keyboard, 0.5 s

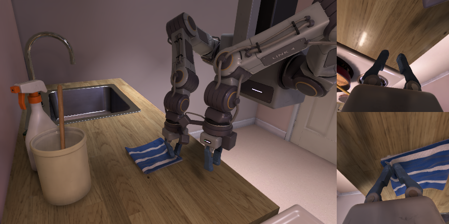R 33 411 618, 0 100 0, -86 0 -52, 2. L 123 335 463, 0 100 0, 67 0 74, 18. Base. Camera 440, 1 39 92, 100 -3 0

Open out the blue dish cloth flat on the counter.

R> a8 r10 w2 k2 e12 l2 x2
